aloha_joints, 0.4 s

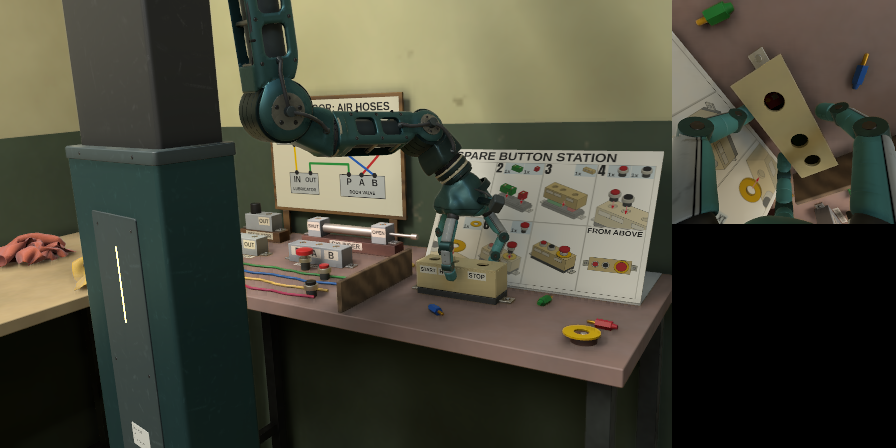R joints 16 -4 89 -27 -55 -136, 385 -131 50, -1 -1 -100, -64 77 0, 78, tips 0 -46 152, 43 25 153, -39 23 152. Torso joints 789. Base. Camera -522 -747 366, 68 70 -21, 71 -71 -6
[0.279, -0.062, 1.561, -0.470, -0.956, -2.380, 0.53, 0.000, -0.046, 0.152, 0.043, 0.025, 0.153, -0.039, 0.023, 0.152, 0.789, 0.000, 0.000, 0.000]

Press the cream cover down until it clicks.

[0.279, -0.064, 1.577, -0.466, -0.966, -2.387, 0.57, 0.000, -0.050, 0.152, 0.043, 0.026, 0.153, -0.044, 0.026, 0.152, 0.789, 0.000, 0.000, 0.000]
